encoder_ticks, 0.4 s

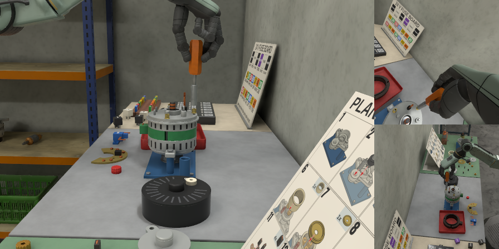R joints 24 20 101 8 -85 -12, 651 -203 278, 0 0 -100, 98 -18 0, 20, tips 19 36 148, 31 75 150, 8 75 150, -14 52 68. Torso joints 817. Base. Camera 238 -950 323, 45 86 -25, 89 -46 2
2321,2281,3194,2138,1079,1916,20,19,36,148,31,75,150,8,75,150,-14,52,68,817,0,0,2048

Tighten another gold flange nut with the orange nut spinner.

2322,2281,3189,2139,1083,1915,5,21,59,141,29,64,146,7,64,145,-14,52,68,817,0,0,2048
